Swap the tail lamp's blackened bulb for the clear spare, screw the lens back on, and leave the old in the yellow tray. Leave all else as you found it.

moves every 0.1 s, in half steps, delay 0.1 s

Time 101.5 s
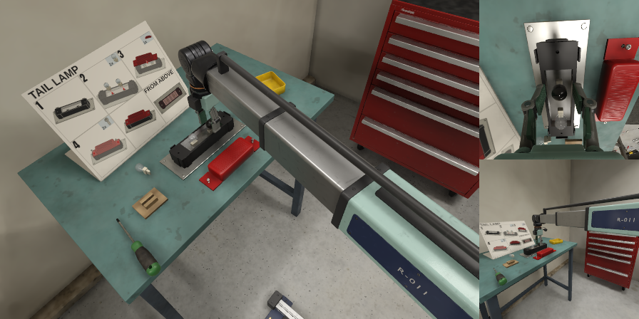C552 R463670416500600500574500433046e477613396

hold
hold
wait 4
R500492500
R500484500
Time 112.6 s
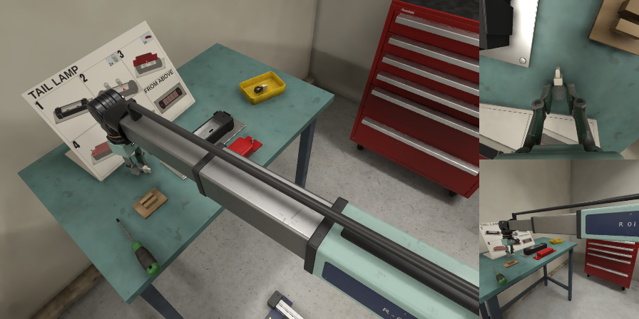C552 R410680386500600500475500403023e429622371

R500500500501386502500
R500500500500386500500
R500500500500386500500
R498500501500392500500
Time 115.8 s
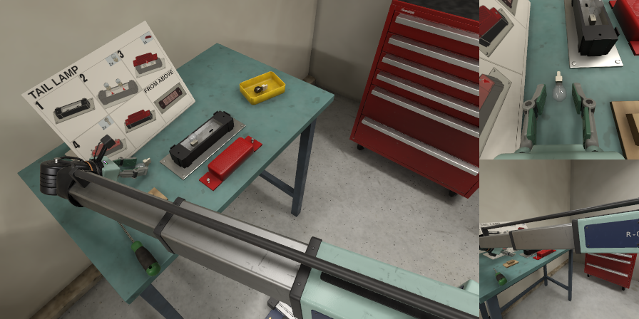C552 R409680385555555562575500434044e400644339

R499504498516500485500
hold
hold
hold
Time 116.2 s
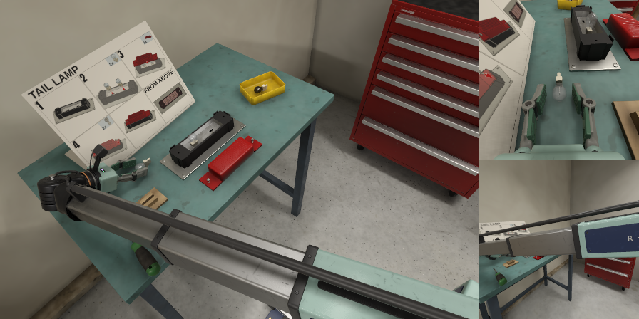C552 R409680385559547566575500434044e397649337

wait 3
R503502501
hold
hold
R500500500
hold
hold
R500502500
R500502500500500500469
hold
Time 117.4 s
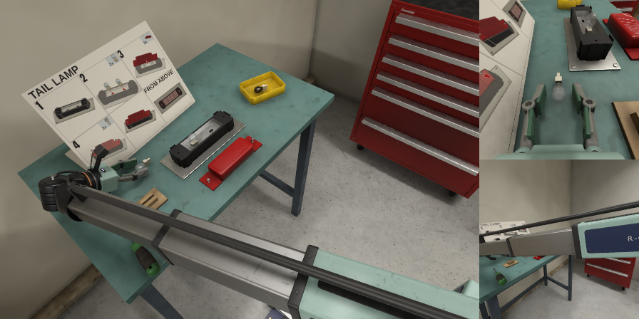C552 R409681385559547566575500434044e398649337

R500502500
hold
hold
hold
hold
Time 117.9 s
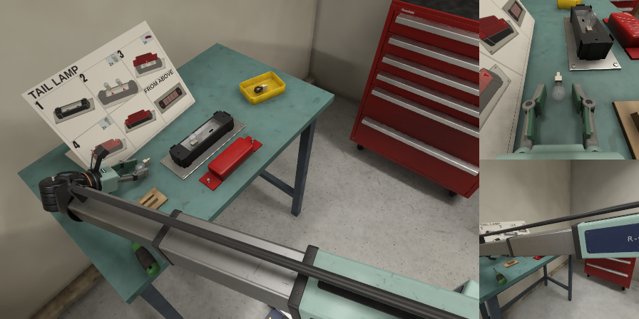C552 R409681385559547566575500434029e398650337

hold
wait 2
R504474502497500502500
R512448507493500507500
R539428522479500519500
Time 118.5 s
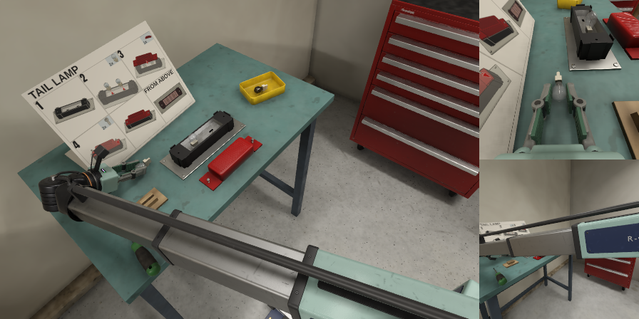C552 R409679385558548566575500434023e399646337

R567424540466500532500
R588428552454500543500
R595428557450502548500
R594428555448502549500
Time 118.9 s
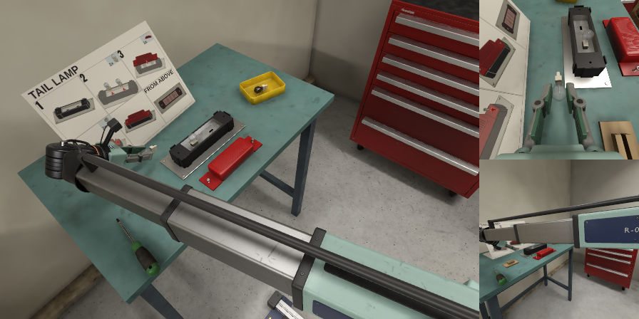C552 R420667392547570553575500434023e418622351

R594428555447502547500
R595426557446500548500
R595430557446502548500
R593444553446502548500
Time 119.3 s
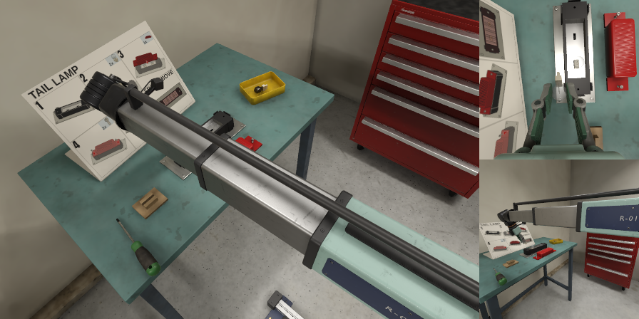C552 R437654402524593527574500433023e445600373

R590466553447502547500
R585502549447502547500
R583536548447502547500
R578570545446502548500
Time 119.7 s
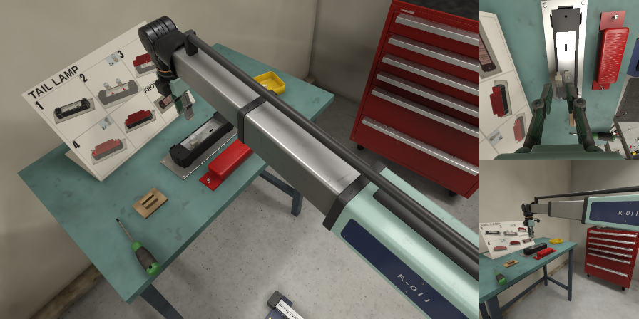C552 R452649411497600495573499432023e472596396

R571582542448502544500
R550564529463502532500
R525532517
hold
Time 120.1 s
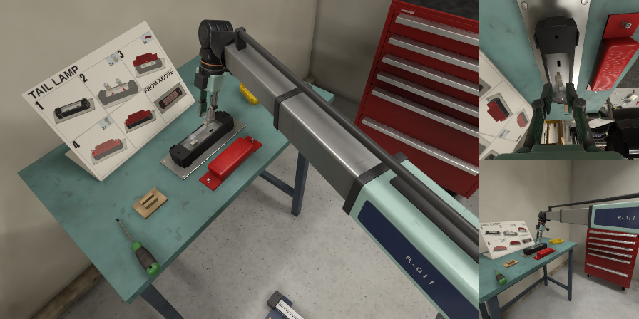C552 R464662417473591468573498431023e491610413

hold
R500502500500500500500
hold
hold
hold
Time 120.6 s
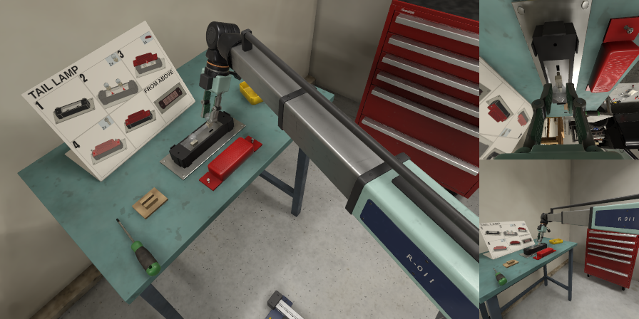C552 R464662417473591468573498431023e491610413

hold
R500508500
R500518500502502499500
R500524500503504501500
R500524500
R500520500
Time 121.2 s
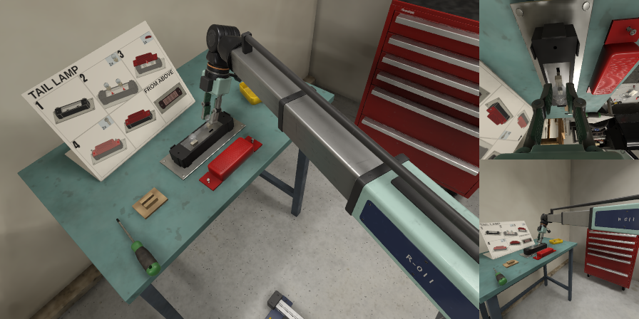C552 R464665417472591469572498430023e491613413

R501516502500502500500
hold
hold
R500502500
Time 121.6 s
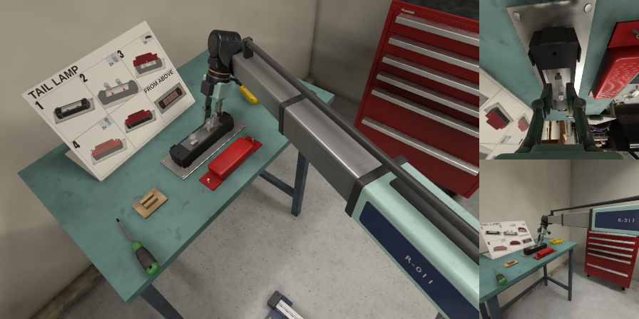C552 R464667417472591470571499430023e492615413

hold
hold
R500506500
R500512500
R499518498
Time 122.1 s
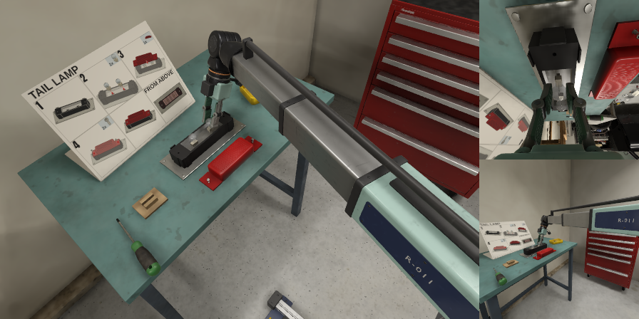C552 R464668417472591470571499430023e492616413

R499520498
R498520497
R498526497
R498526497
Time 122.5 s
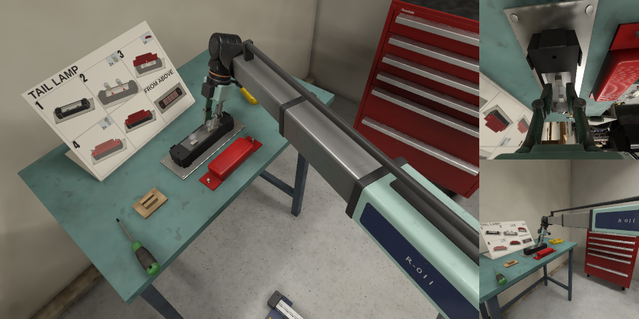C552 R463669417471591470571499430023e492617413

hold
hold
R499514498
R500502500
R501496502
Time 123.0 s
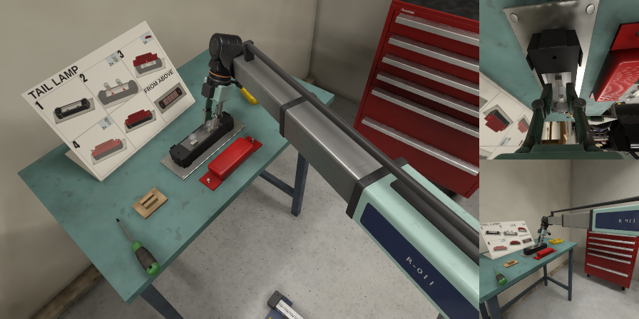C552 R463669417471591470571499430023e492617413

R503492501
hold
hold
hold
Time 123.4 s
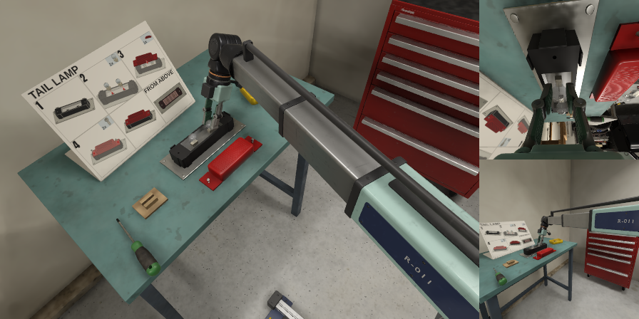C552 R463669417471591470571499430023e492617412

R500496500
R500500500500500500517
hold
hold
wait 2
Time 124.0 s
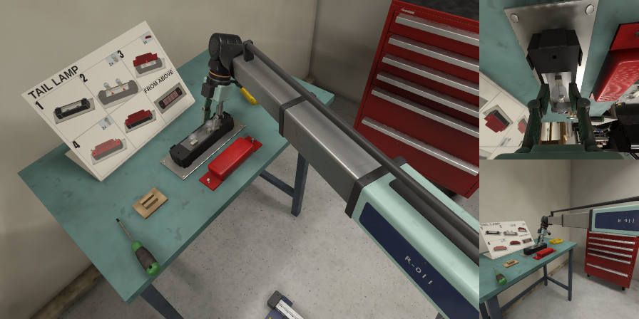C552 R464669417471591470571499429040e492617412

hold
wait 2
R500478500
R503458498501500497506
R516448487504500495500
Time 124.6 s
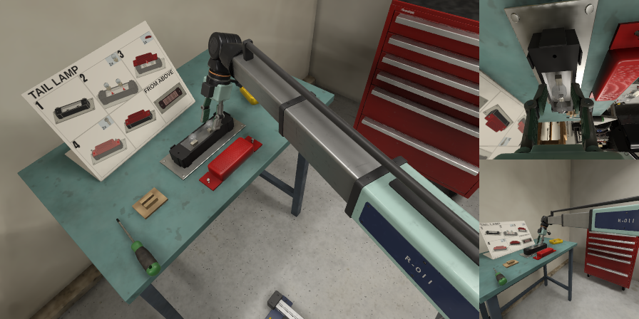C552 R464666417472591470571499429041e492614412

R534456475511498491518
R558476457518496483500
R576490445524496479515
R583504438528496474500
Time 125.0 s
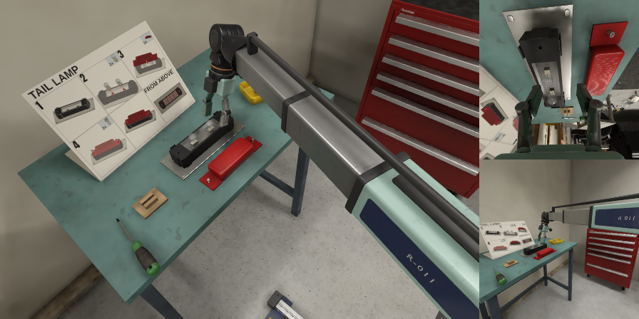C552 R472661411480595478572499430069e496607402

R583518438530496473515
R576542445530494473500
R567558453528494474500
R545548470521496481500
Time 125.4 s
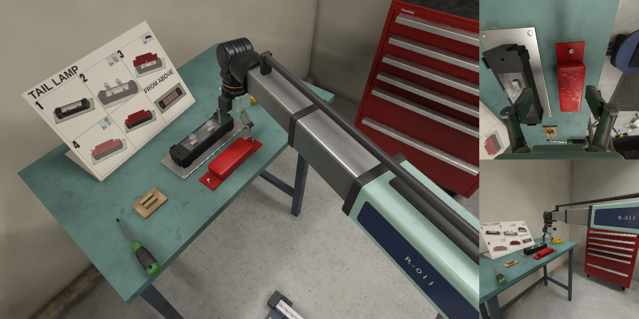C552 R485667401495600495574500433084e501610383

R522526486
hold
R500502500
hold
